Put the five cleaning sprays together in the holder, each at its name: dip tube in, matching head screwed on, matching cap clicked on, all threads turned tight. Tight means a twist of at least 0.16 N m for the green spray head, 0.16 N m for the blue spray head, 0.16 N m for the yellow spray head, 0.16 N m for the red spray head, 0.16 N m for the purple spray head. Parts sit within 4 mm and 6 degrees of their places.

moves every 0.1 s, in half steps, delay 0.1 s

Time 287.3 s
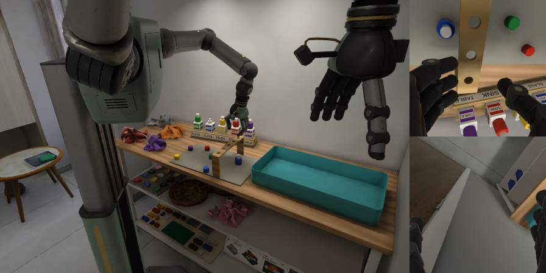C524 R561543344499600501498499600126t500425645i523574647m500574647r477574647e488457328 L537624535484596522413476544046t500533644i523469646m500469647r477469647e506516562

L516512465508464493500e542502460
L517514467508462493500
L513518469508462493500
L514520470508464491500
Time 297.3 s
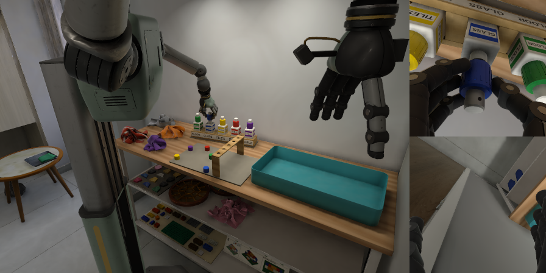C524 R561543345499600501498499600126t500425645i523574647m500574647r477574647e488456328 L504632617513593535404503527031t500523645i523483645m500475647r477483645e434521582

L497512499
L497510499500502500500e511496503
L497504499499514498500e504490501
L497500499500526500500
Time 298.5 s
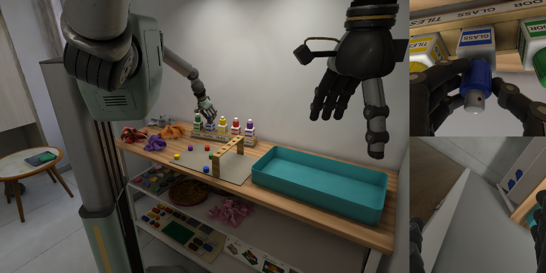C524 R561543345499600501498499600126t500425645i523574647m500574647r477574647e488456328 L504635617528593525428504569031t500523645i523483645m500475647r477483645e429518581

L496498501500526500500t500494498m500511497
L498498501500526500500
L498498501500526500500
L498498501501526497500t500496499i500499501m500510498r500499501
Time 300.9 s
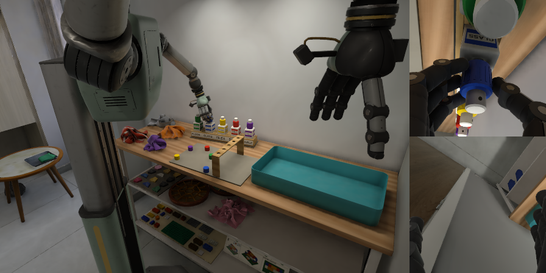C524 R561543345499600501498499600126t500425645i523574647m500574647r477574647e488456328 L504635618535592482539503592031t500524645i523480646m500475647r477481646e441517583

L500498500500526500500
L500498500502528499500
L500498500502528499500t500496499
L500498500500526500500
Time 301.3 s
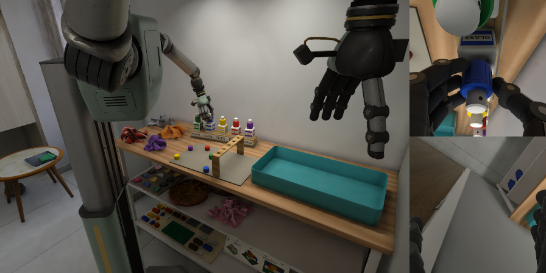C524 R561543345499600501498499600126t500425645i523574647m500574647r477574647e488456328 L504635618532592476555502583031t500524645i523480646m500475647r477480646e445518584

L500498500500526500500
L499498498500528500500t500497499
L499498498502526499500
L499498498502526499500m500507499
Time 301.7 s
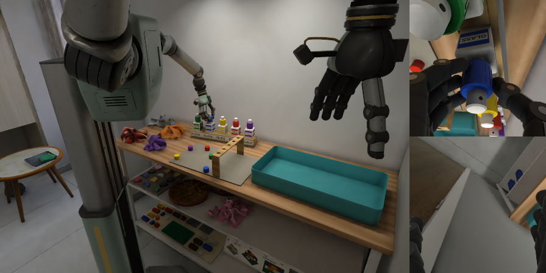C524 R561543345499600501498499600126t500425645i523574647m500574647r477574647e488456328 L504635618526592470572502569031t500524645i523480646m500475647r477480646e452521583

L500498500500528500500
L500498500500528500500t500496499
L501498497500530500500m500508498
L501498497500532500500m500507498e548514491
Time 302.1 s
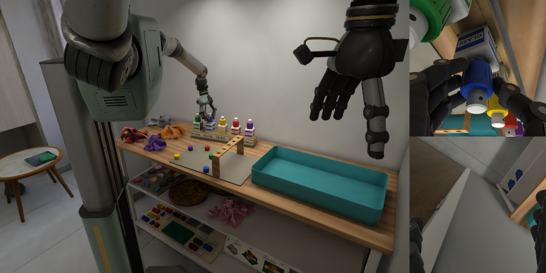C524 R561543345499600501498499600126t500425645i523574647m500574647r477574647e488456328 L505635619520592466584502555031t500524645i523480646m500475647r477480646e458524583

L501498497500534500500
L502496499502532499500t500497499m500505499
L499498498502520499500t500499500m500502500
Lt500501500m500499500
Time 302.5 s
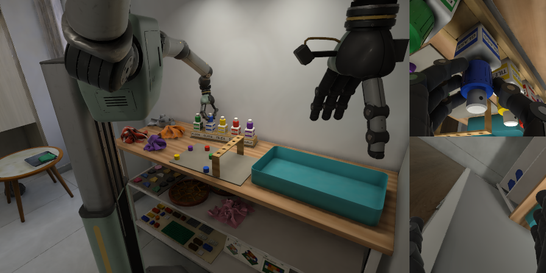C524 R561543345499600501498499600126t500425645i523574647m500574647r477574647e488456328 L505635619512592463594501533032t500524645i523480646m500475647r477480646e468527581

Li500499500r500499500
L497498499500500500500t500501500i500498500m500499500r500498500
Lt500502500m500499500
Lt500503500i500496500m500497500r500496500
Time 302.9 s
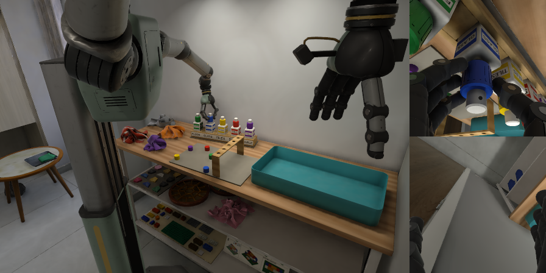C524 R561543345499600501498499600126t500425645i523574647m500574647r477574647e488456327 L505635619512592463594501533035t500526645i523479646m500473647r477479646e468527581

L497496497t500506499i500492500m500495499r500493500
Lr500493500
Lm500498499
Lt500501500
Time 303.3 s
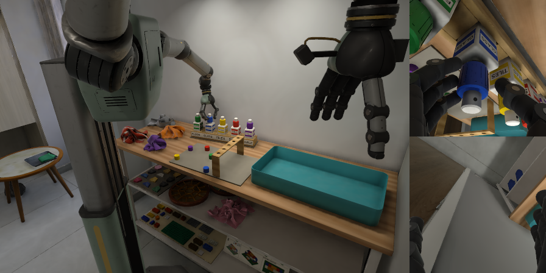C524 R561543345499600501498499600126t500425645i523574647m500574647r477574647e488456328 L505635619512592463594501533044t500531645i523472646m500469647r477472646e468527581

Lm500501500
Lm500501500
hold
Lm500501500
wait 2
L499498496504500501500
L499498496509500501500
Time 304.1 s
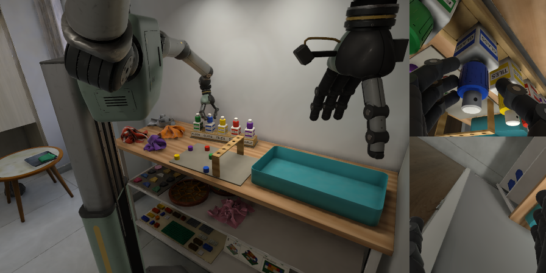C524 R561543345499600501498499600126t500425645i523574647m500574647r477574647e488456328 L505635619511592464594501533043t500531645i523471646m500470646r477471646e467527581

L498498494516500503500
L498498492521500508500
L498498492526500509500
L498498492530500507500
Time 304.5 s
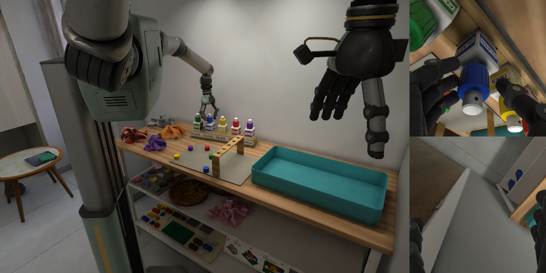C524 R561543345499600501498499600126t500425645i523574647m500574647r477574647e488456328 L505635618507597478594501533043t500531645i523471646m500470646r477471646e460522583

L498498494530500507500
L498496494526500509500
L499498496519500507500
L501498496511496503500
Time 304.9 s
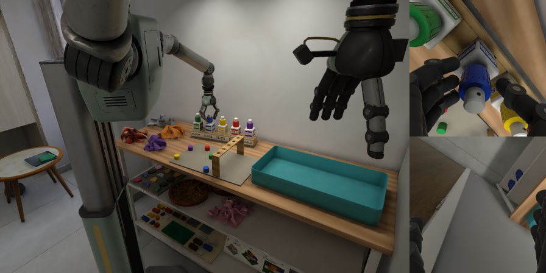C524 R561543345499600501498499600126t500425645i523574647m500574647r477574647e488456328 L505635618502600496594500533043t500531645i523471646m500471646r477471646e454520583

L499498496507474502500
L497498499503446501500
L497498499500422500500
L497498499499404498500
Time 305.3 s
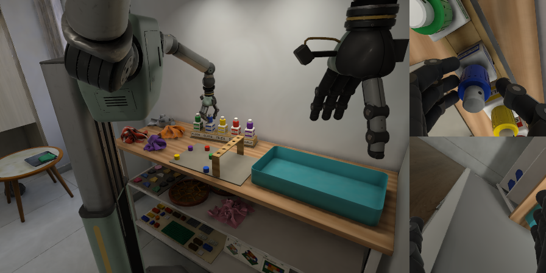C524 R561543345499600501498499600126t500425645i523574647m500574647r477574647e488456328 L505635618501600499582500557043t500531645i523471646m500471646r477471646e453520583

L497498499500398500500
L497496499500398500500
L499496496500398500500
L497498497498396501500
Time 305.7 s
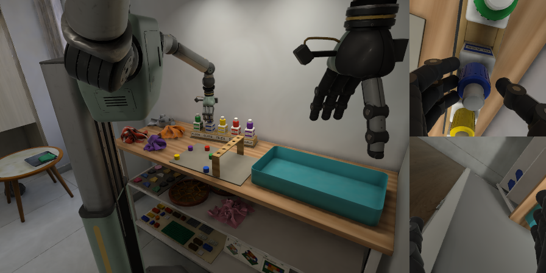C524 R561543345499600501498499600126t500425645i523574647m500574647r477574647e488456328 L505635618501600499521501598043t500531645i523471646m500471646r477471646e453520583

L497498499498396501500
L497498499500398500500
L497498499500396500500
L497498497500398500500
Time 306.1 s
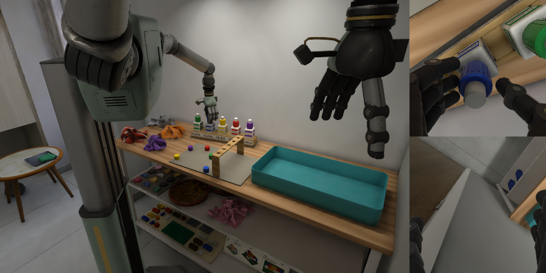C524 R561543345499600501498499600126t500425645i523574647m500574647r477574647e488456328 L505635618501600499438502579043t500531645i523471646m500471646r477471646e453520583

L497498497500398500500
L497496497500398500500
L497496499500398500500
L497498499500396500500
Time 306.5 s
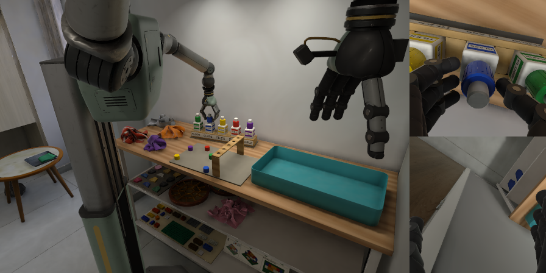C524 R561543345499600501498499600126t500425645i523574647m500574647r477574647e488456328 L505635618501600499401501515043t500531645i523471646m500471646r477471646e453520583

L499498498500396500500
L499498496498396501500
L497496497500396500500
L499496496500396500500
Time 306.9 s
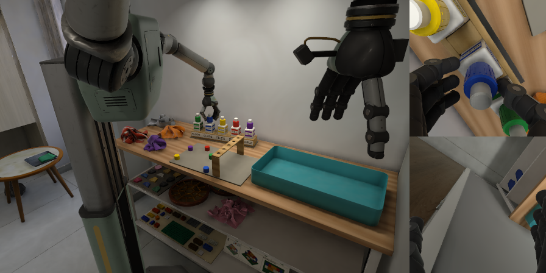C524 R561543345499600501498499600126t500425645i523574647m500574647r477574647e488456328 L505635618501600498414500450043t500531645i523471646m500471646r477471646e453520583

L497498497500396500500
L497498499500400500500t500499500i500501500m500501500r500501500
L499498498500412500500t500495500i500505500m500505500r500504500
L499498498500430500500
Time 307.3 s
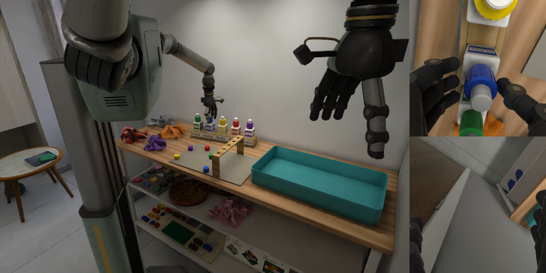C524 R561543345499600501498499600126t500425645i523574647m500574647r477574647e488456328 L505635617501600499478499403041t500530645i523472646m500472646r477472646e453520583

L499498498500460500500t500495500m500505500r500504500
Lt500495500i500505500m500505500r500504500
Lt500501500r500504500
L497496497t500495499i500502500m500503500r500501500
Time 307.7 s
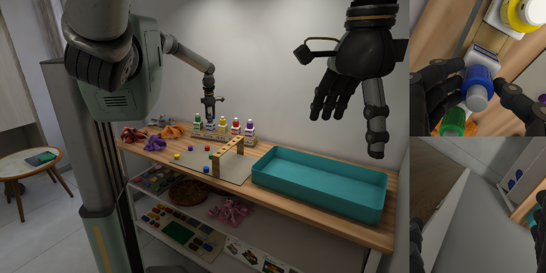C524 R561543345499600501498499600126t500425645i523574647m500574647r477574647e488456328 L505635617501600499495499400033t500526645i523478646m500475647r477477646e453520583

Lt500489497i500503499m500505498r500503499
Lt500483494i500505498m500507497r500505498
Lt500485495m500509497
L498498494t500487496i500506499m500514497r500505499
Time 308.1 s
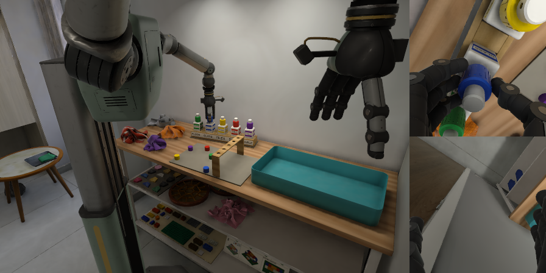C524 R561543345499600501498499600126t500425645i523574647m500574647r477574647e488456328 L505635617501600499495499400031t500521644i523481645m500473647r477481645e453520583

L498498494500520500500
L497496497500546500500m500517496r500503500
L496498499500572500500t500490497
L496498499500590500500t500491497m500514497
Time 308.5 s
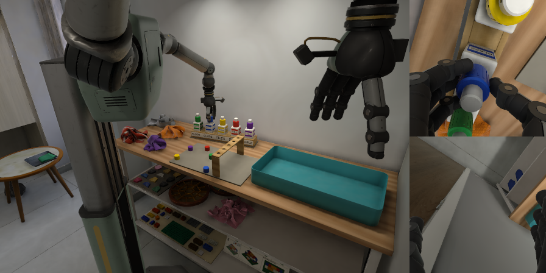C524 R561543345499600501498499600126t500425645i523574647m500574647r477574647e488456328 L505635617501600499465499406030t500520644i523486645m500473647r477484644e452520583

L496498499500600500500t500493498i500499500m500512497r500500501
L496498499500604500500t500495499i500498501m500511498r500499501
L497498499500604500500t500496499i500497501m500510498r500498501
L497498499500604500500t500498499i500496501r500497500
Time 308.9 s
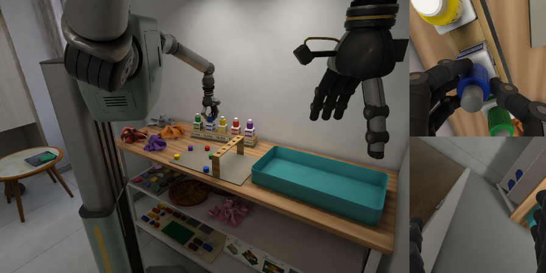C524 R561543345499600501498499600126t500425645i523574647m500574647r477574647e488456328 L504635617501600499410500456031t500521644i523485645m500473647r477484645e452520583

L498498501500602500500t500498500m500508499r500497501
L498498501499604498500t500499500i500497501r500497501
L498498501500604500500t500496499i500499500m500510498r500499500
L498498501500604500500t500494498
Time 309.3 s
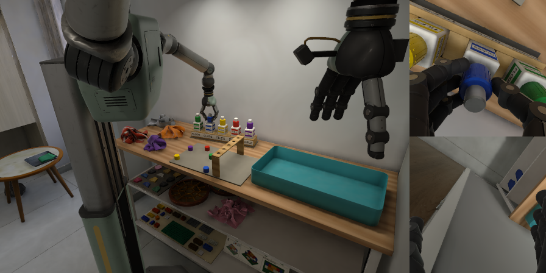C524 R561543345499600501498499600126t500425645i523574647m500574647r477574647e488456328 L504636618501600499405502531031t500524645i523481646m500475647r477481646e453520583

L500498500500604500500i500501500m500508498
L500498500502604499500t500495499
L499498498502604499500t500494499m500509498
L499498498500604500500
